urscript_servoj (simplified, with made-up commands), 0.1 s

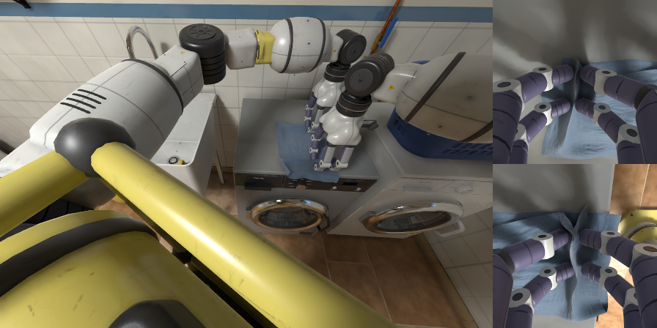R joints 99 12 -95 88 -81 88 45, 672 21 875, 0 -1 -100, -86 -52 0, 15, tips 29 -21 232, 29 19 230, -29 22 231, -29 -13 231. L joints 99 14 -99 61 -79 88 -102, 866 118 874, 0 0 -100, -85 -52 0, 9, tips 29 20 232, 29 -15 232, -29 -20 231, -29 13 231. Torso joints 536. Camera 134 42 1395, 52 34 -78, 55 -84 0
right: servoj([1.7275, 0.2069, -1.6547, 1.5428, -1.4211, 1.5289, 0.7818])
right: rq_move(236)
right: set_thumb([0.029, -0.021, 0.232])
right: set_index([0.029, 0.019, 0.230])
right: set_middle([-0.029, 0.022, 0.231])
right: set_ring([-0.029, -0.013, 0.231])
left: servoj([1.7214, 0.2361, -1.7294, 1.0726, -1.3816, 1.5311, -1.7734])
left: rq_move(243)
left: set_thumb([0.029, 0.020, 0.232])
left: set_index([0.029, -0.015, 0.232])
left: set_middle([-0.029, -0.020, 0.231])
left: set_ring([-0.029, 0.013, 0.231])
set_torso([0.536])

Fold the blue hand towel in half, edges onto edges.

right: servoj([1.7263, 0.2137, -1.6532, 1.5509, -1.4176, 1.5294, 0.7845])
right: rq_move(172)
right: set_thumb([0.029, -0.045, 0.235])
right: set_index([0.029, 0.045, 0.235])
right: set_middle([-0.029, 0.044, 0.234])
right: set_ring([-0.029, -0.046, 0.235])
left: servoj([1.7196, 0.2330, -1.7303, 1.0605, -1.3835, 1.5319, -1.7827])
left: rq_move(178)
left: set_thumb([0.030, 0.042, 0.234])
left: set_index([0.029, -0.043, 0.235])
left: set_middle([-0.029, -0.042, 0.235])
left: set_ring([-0.029, 0.042, 0.235])
